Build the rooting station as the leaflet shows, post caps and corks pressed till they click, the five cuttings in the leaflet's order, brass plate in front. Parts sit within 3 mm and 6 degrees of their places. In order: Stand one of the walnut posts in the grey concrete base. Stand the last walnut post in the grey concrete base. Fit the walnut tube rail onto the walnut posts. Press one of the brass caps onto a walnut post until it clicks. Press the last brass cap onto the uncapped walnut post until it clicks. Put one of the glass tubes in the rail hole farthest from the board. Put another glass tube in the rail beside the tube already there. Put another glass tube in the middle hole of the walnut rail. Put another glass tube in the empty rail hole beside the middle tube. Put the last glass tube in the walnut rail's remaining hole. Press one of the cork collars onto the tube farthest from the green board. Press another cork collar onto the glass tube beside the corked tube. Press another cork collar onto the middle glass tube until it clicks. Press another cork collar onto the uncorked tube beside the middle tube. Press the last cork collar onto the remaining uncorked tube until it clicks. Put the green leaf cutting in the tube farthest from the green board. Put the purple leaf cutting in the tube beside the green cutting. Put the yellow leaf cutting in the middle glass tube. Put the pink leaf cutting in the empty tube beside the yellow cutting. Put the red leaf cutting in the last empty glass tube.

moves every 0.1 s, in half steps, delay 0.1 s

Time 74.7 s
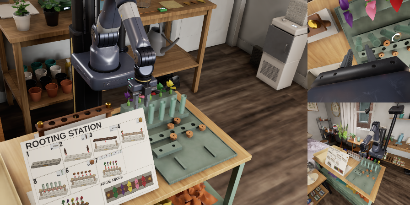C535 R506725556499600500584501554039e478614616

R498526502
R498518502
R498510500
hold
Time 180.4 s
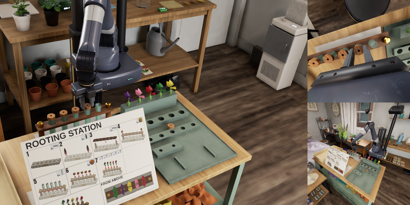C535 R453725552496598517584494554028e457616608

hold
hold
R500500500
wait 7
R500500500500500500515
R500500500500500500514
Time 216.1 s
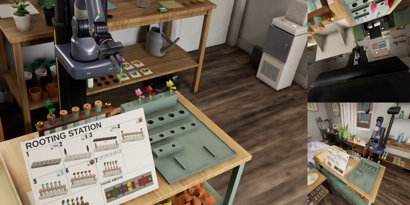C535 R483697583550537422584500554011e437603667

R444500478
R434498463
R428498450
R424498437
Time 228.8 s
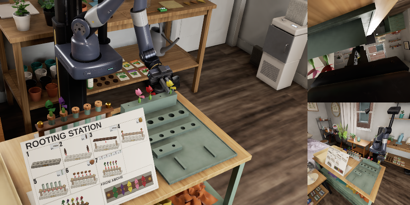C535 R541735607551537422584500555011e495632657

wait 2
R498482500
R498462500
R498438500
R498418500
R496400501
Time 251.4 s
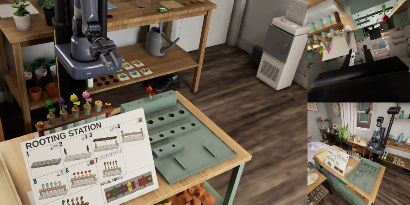C535 R476703597550538422584500554030e434603671

R563538527
R567548528
R575560529
R579566529
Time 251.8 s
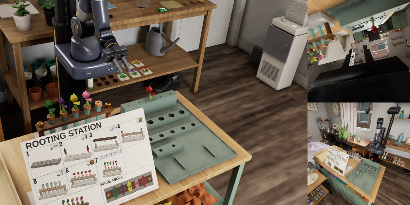C535 R489712603551538422584500554030e449606659

R580568520498500500500
R572562507
R558550493
R544536481
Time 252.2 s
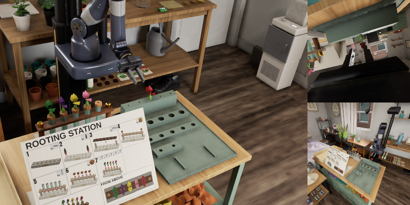C535 R506726606550537422584501554030e477619650

R529524475
R515514478
R506506487
hold
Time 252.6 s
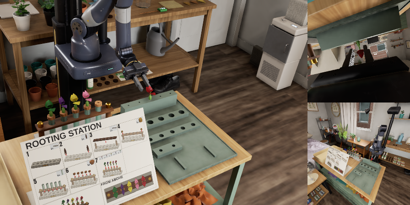C535 R512731601550537422584500554030e483626646

hold
hold
R498498500
hold
R496498501
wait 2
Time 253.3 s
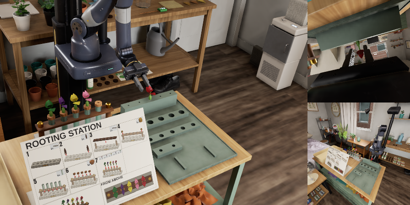C535 R512731601550537422584500554030e483626646

R500498498
R506504487
R512508474
R515514467
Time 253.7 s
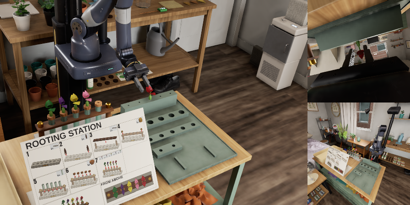C535 R513732599550537422584500554030e483626645

R517516467
R516512471
R511508480
R505504491
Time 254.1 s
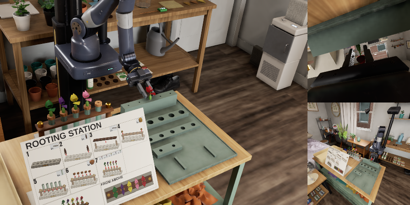C535 R517734593550537422584500554030e484629641

hold
R498498500
hold
R498498500502500500470
hold
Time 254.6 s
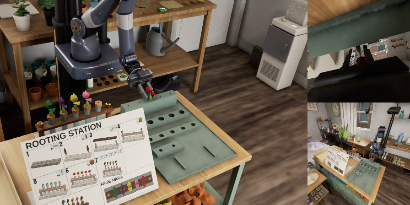C535 R518735592550537422584500554029e484630640

hold
R498500500
hold
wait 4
R498484500
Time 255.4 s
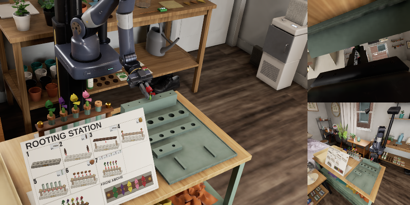C535 R518735592551537422584500554011e484629640

R498466500
R498440500
R500420500
R498404498
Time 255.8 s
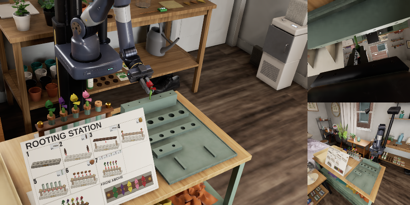C535 R517726592550538422584500554011e478623644

R493398497
R484400490500500498500
R475412483
R460426476
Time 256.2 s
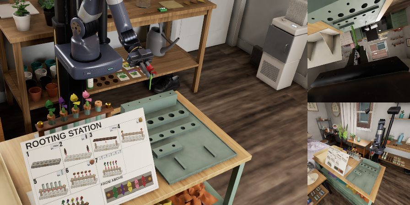C535 R515705590551537422584500554011e459609657

R451440469
R442458464
R439472461
R440484463
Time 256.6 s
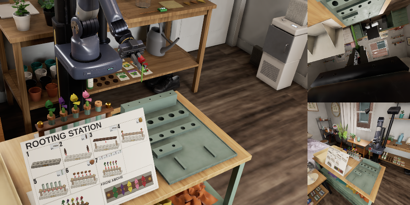C535 R504694584551537422584500555011e444604665

R442492464
R444498464
R444504464
R442506462
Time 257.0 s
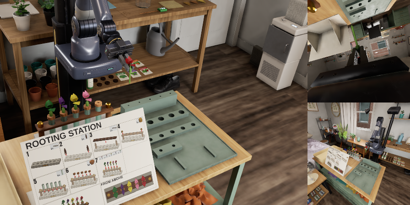C535 R492693576551537422584500555011e439603666

R436508461498500500500
R429510456
R426514452
R426516454
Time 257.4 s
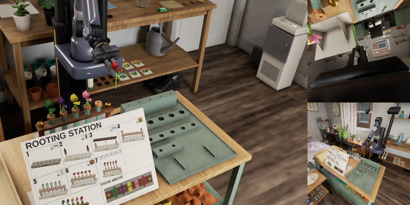C535 R478695567551537422584500555012e437604660

R436518461
R449522469
R464526479
R480526491
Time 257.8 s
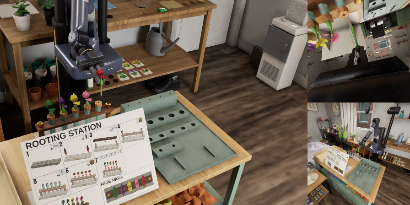C535 R466699559551537422584500555012e434607651

R493524497
R498516500
hold
hold
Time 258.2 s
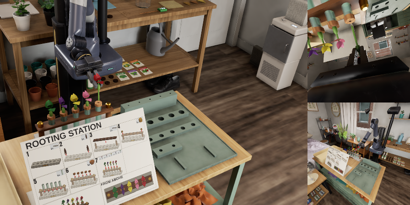C535 R464704558551537422584500555012e433609645

R500498500
hold
hold
R502500500
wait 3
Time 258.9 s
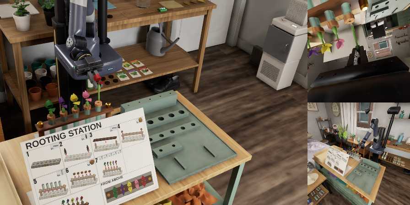C535 R465704558551537422584500555012e433609644

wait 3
R498506502500500502500
R496512503502500502500
R496516503
R498518502
R500522500
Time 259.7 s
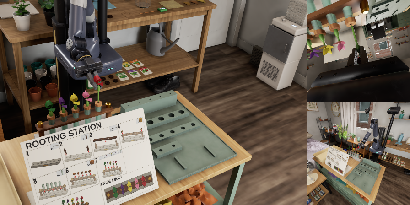C535 R464706558551538423584500555012e433609643

R500528500
R500534502
R498540502
R498540500
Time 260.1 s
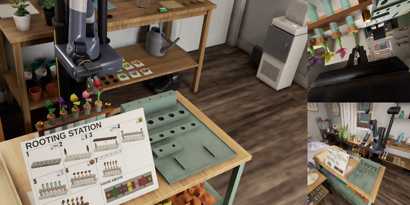C535 R465712559551538423584500555012e433612637

R498538500
R500530502
R500520502
hold
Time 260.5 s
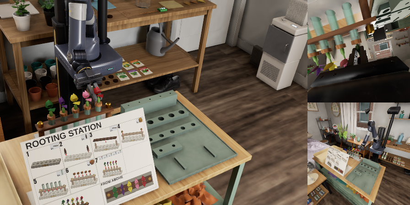C535 R464720558551538423584500555012e434617628

hold
R500500500500500500500
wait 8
R500500500500500500528
hold
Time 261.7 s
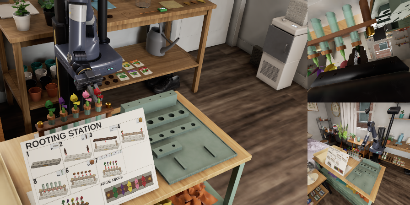C535 R465720558551537422584500555012e434618627

hold
hold
hold
hold
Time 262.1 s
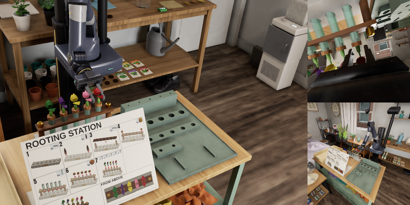C535 R465721558551537422584500555039e434618627

R497496507
R490494516
R480490527
R472482541
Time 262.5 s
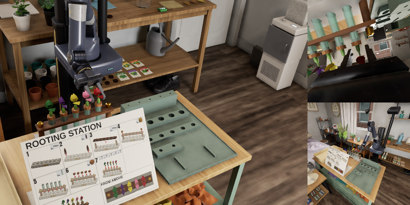C535 R464720560551537422584500555040e433617628

R467472549
R465462552
R469460547
R475462538
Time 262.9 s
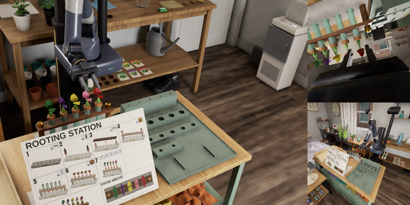C535 R457714570551537422584500555040e429612638

R480468527
R487476518
R492484511
hold
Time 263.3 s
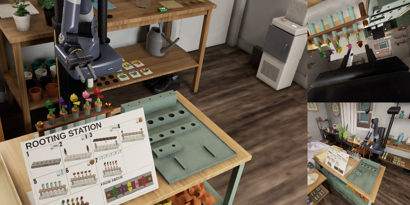C535 R453708576551537422584500555040e427607650

hold
hold
hold
hold
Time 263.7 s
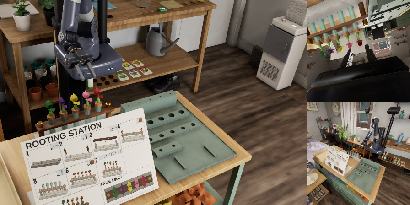C535 R452707577551538422584500555040e427606651

hold
hold
hold
hold
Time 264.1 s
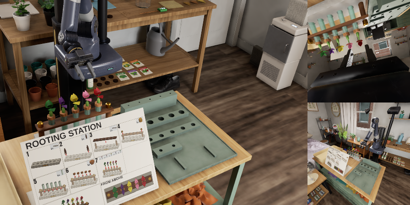C535 R452707577551538422584500555040e427606651

hold
hold
hold
hold
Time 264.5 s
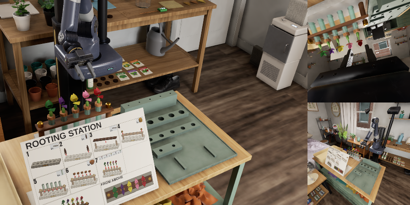C535 R452707577551538422584500555040e427606651

done
